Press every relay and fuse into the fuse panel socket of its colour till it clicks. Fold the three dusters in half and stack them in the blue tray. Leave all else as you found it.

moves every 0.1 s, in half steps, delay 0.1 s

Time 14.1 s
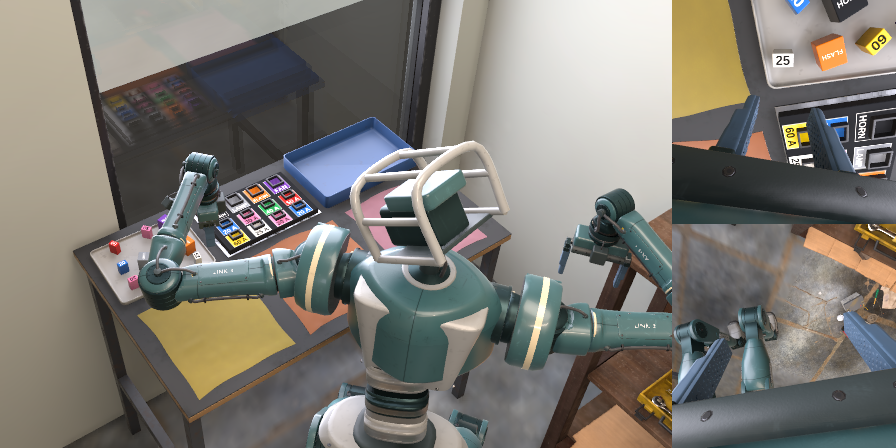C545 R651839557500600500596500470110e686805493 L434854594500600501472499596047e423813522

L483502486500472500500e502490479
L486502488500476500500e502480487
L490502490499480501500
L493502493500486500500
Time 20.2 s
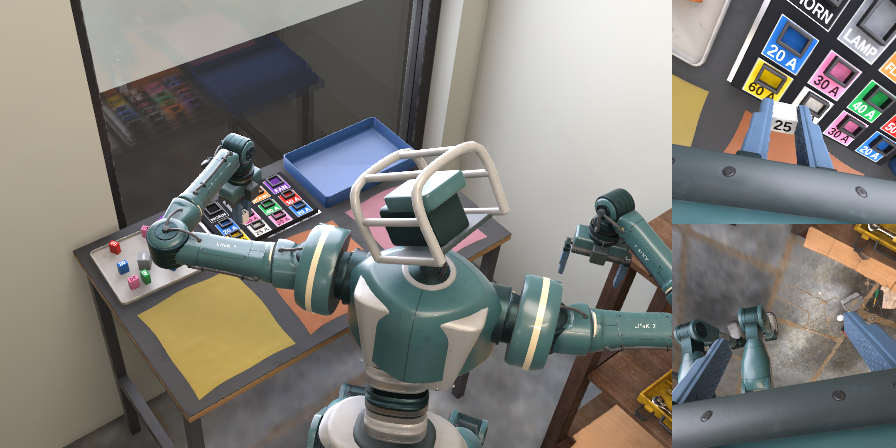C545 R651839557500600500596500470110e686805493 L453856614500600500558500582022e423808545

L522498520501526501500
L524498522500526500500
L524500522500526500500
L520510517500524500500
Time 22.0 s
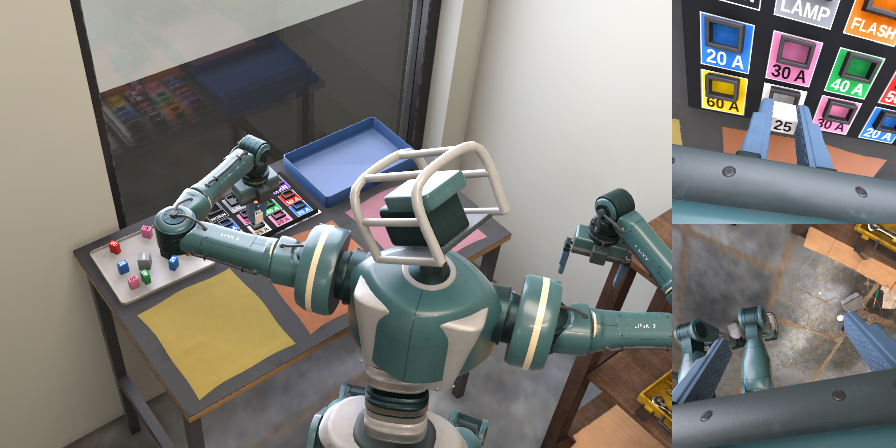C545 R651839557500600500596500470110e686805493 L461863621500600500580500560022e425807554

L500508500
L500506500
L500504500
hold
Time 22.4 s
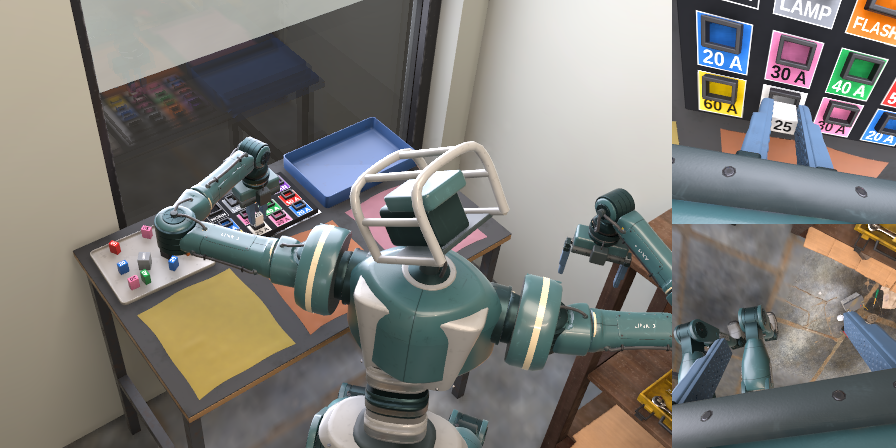C545 R651839557500600500596500470110e686805493 L461864621500600500580500560022e425807554

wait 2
L500502500
L500504500
L500506500
L500506500
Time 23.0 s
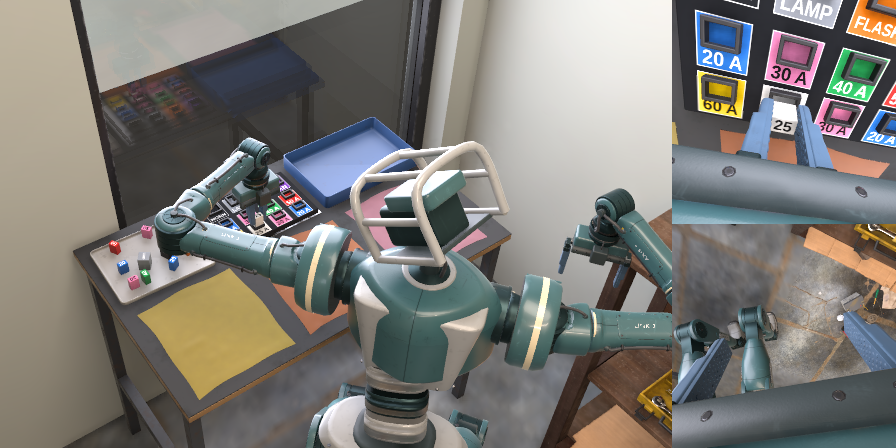C545 R651839557500600500596500470110e686805493 L461865621500600500580500561022e425808554

L500508500
L500512500
L500514500
L500518500
L500520500
L500524500
hold
L499502501
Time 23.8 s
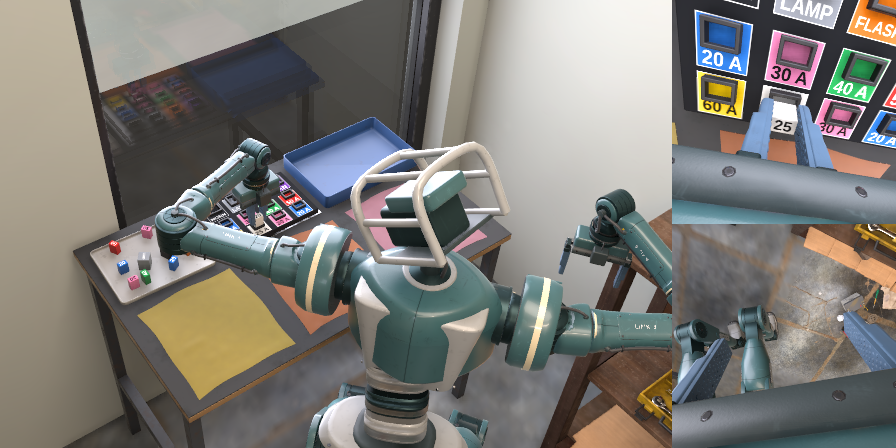C545 R651839557500600500596500470110e686805493 L461865621499600500580500560022e425807554

hold
hold
hold
hold
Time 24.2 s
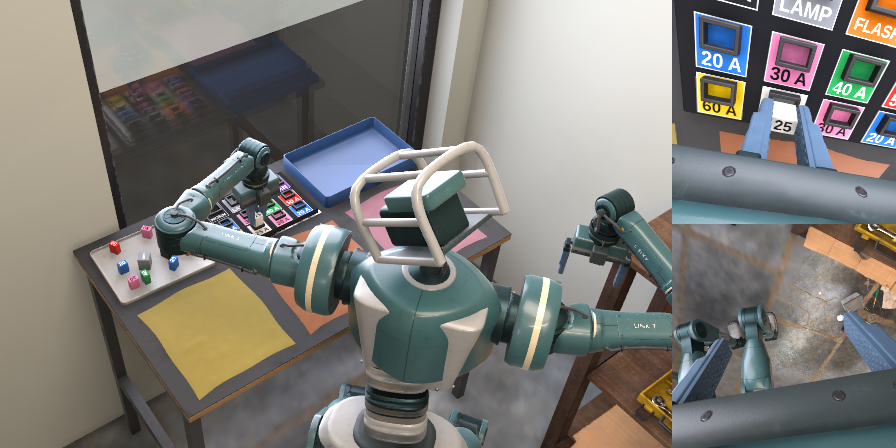C545 R651839557500600500596500470110e686805493 L460865621500600500580500560022e425808554

hold
L501506499
L501512499
L501518499
L501522499
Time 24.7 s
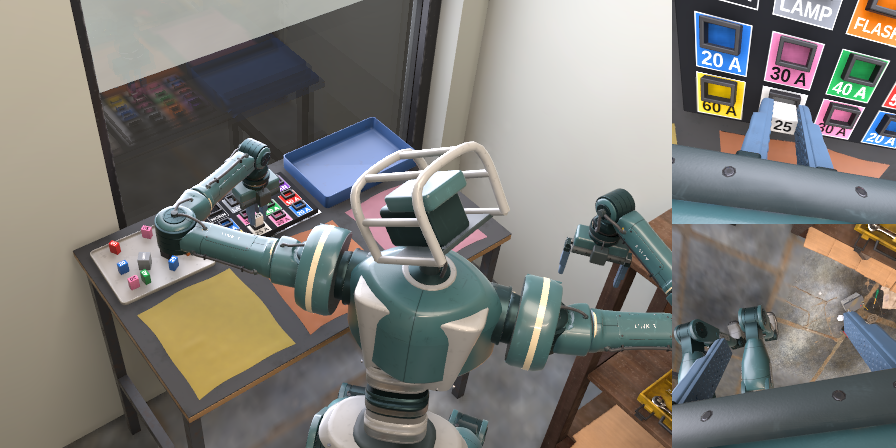C545 R651839557500600500596500470110e686805494 L460865621500600501580500561022e425807554

L501528499
L501530499
hold
L501532499
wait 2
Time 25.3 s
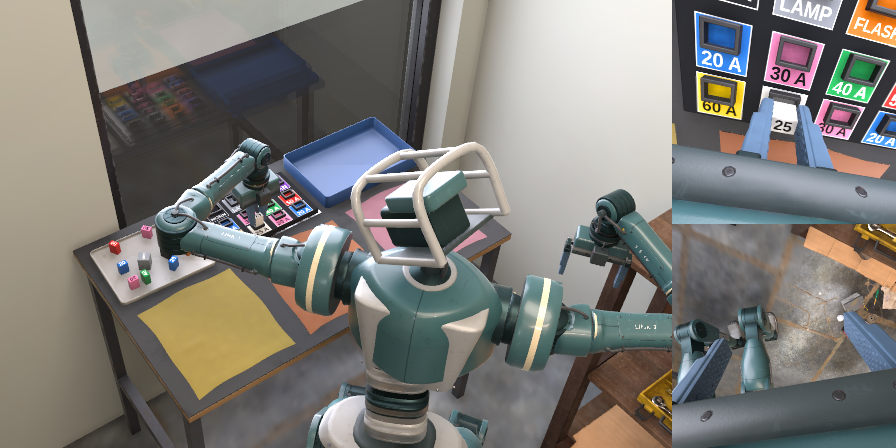C545 R651839557500600500596500470110e686805493 L461865621499600501580500561022e425807554

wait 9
L500512500
L500518500
L501514499
L501510499
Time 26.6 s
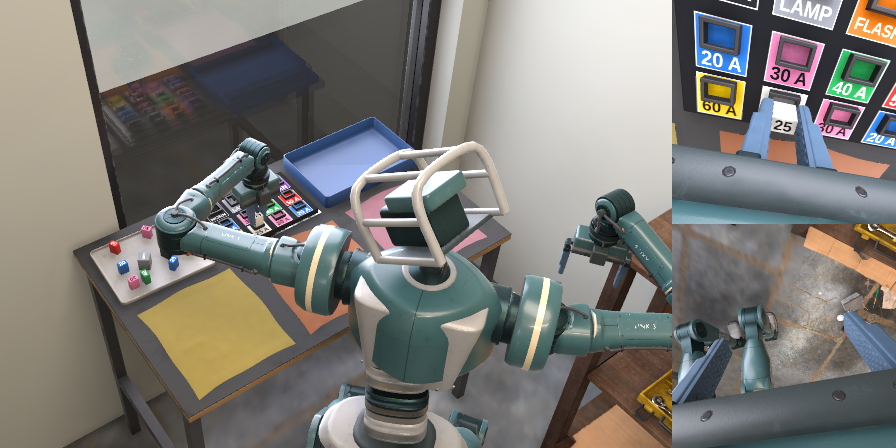C545 R651839557500600500596500470110e686805494 L461865621500600500580500561022e425808554

L499510501
L497508503
hold
hold
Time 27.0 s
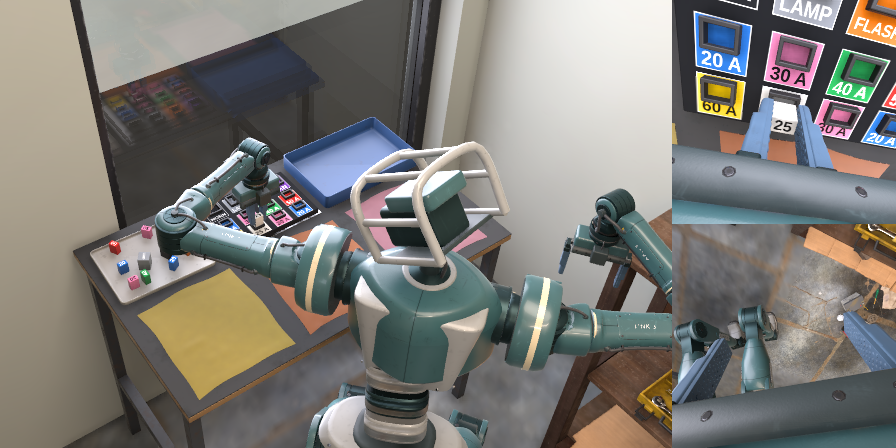C545 R651839557500600500596500470110e686805493 L460865621500600500580500560022e426808554

hold
L499506501
L499502501
L499500501
L497498500
hold
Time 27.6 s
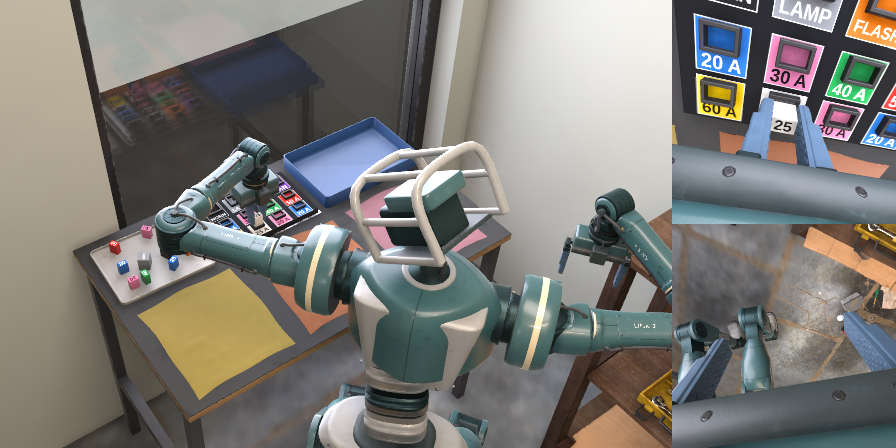C545 R651839557500600500596500470110e686805494 L460865621500600500580500560022e425807554

hold
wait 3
L499502501
L499506501
L500508500
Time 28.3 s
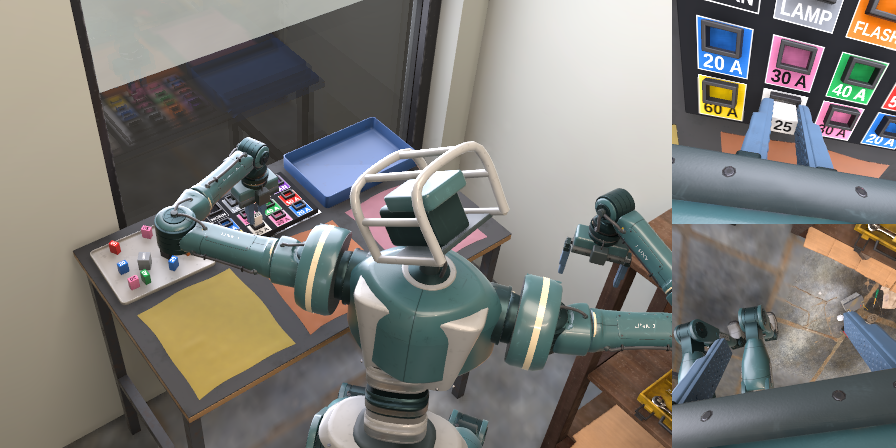C545 R651839557500600500596500470110e686805494 L460865621500600500580500561022e425807554

L500508500
L500508500
L500510500
L500512500
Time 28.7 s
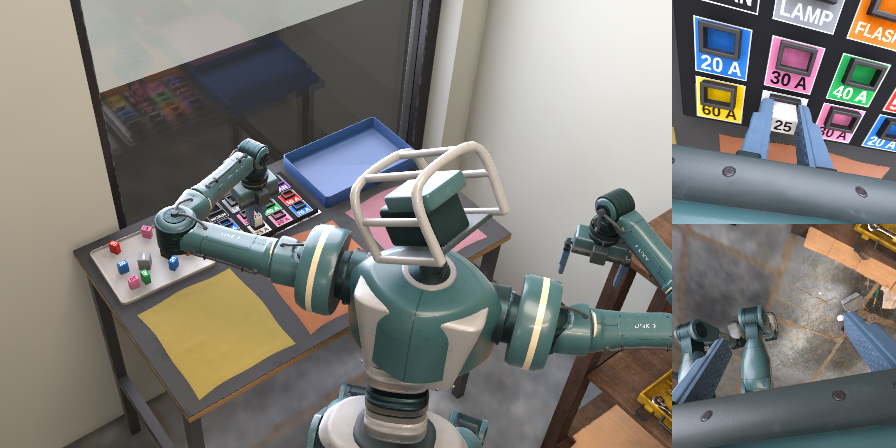C545 R651839557500600500596500470110e686805494 L460866621500600501580500560022e425807554

L500514500
L500514500
L500516500
L500516500
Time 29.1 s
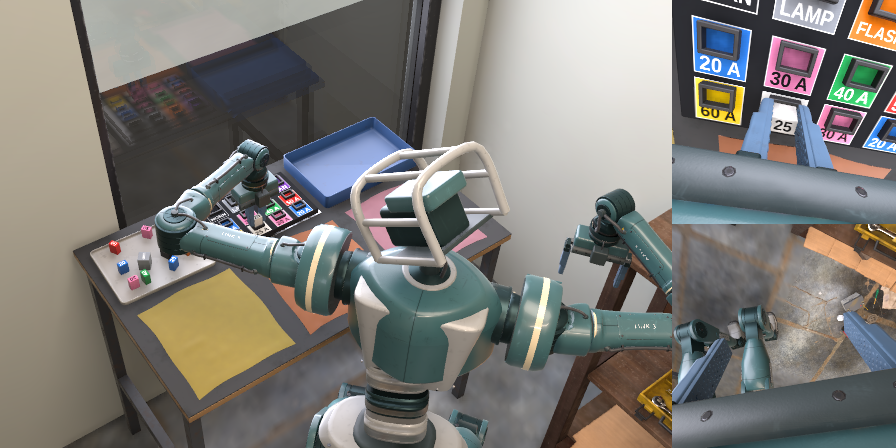C545 R651839557500600500596500470110e686805493 L460867621500600501580500561022e425807554

L500500500
hold
hold
hold
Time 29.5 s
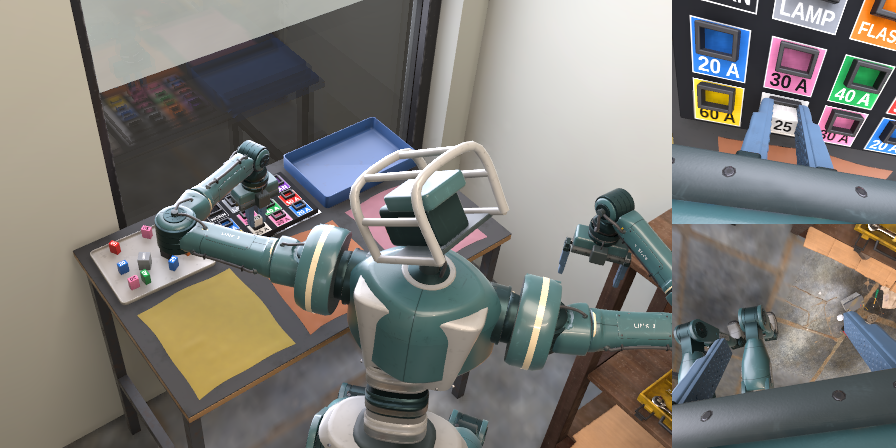C545 R651839557500600500596500470110e686805493 L460867621500600500580500560022e425808554

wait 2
L500500500
L500504500
L500508500
L500510500
hold
L500512500
hold
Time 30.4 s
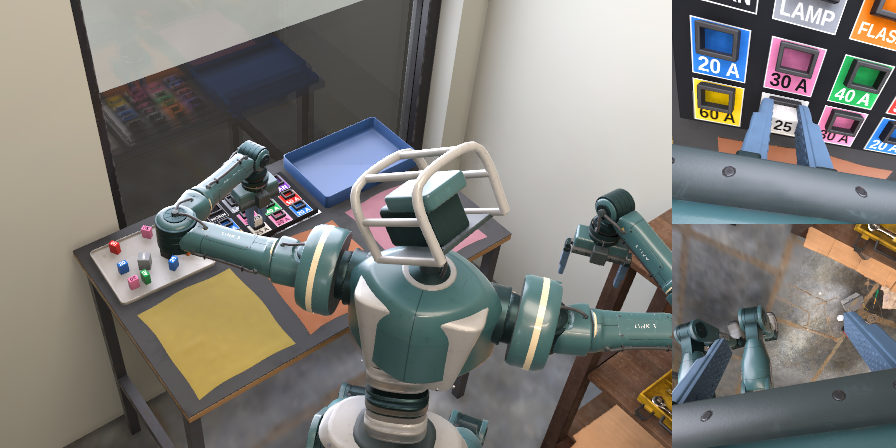C545 R651839557500600500596500470110e686805493 L460867621500600500580500561022e425807554

hold
L500506500
L500502500
L500498500
L500494500
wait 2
